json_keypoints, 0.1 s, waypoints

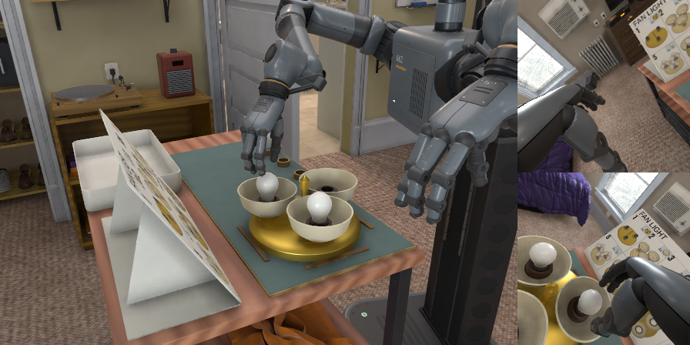R 512 168 156, 0 1 -100, 66 75 0, 54, tips 12 11 123, 27 81 125, 6 82 125, -13 42 59. L 352 573 277, 0 0 -100, -94 -35 1, 96, tips 17 13 122, 29 -106 123, 6 -107 125, -18 -107 121. Camera 630 1012 518, -11 -90 -41, -99 13 -3
{"right": {"points": [511.7, 167.3, 276.2, 487.3, 140.2, 156.1, 536.1, 195.8, 156.4], "thumb": [11.6, 10.9, 123.2], "index": [26.7, 81.1, 124.6], "middle": [5.6, 81.5, 124.8], "ring": [-13.4, 41.8, 58.8]}, "left": {"points": [352.1, 573.1, 396.5, 297.3, 552.1, 276.9, 405.8, 593.0, 276.2], "thumb": [16.9, 12.7, 122.0], "index": [29.1, -106.0, 123.5], "middle": [5.6, -106.9, 124.6], "ring": [-18.0, -107.0, 121.0]}}

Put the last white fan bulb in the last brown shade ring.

{"right": {"points": [508.4, 145.7, 289.3, 482.6, 117.8, 169.2, 534.3, 174.5, 169.4], "thumb": [15.2, 10.0, 123.2], "index": [27.2, 83.2, 124.5], "middle": [5.6, 83.7, 124.8], "ring": [-13.5, 41.7, 62.0]}, "left": {"points": [352.0, 571.4, 397.3, 297.1, 550.9, 277.6, 405.6, 591.9, 277.1]}}
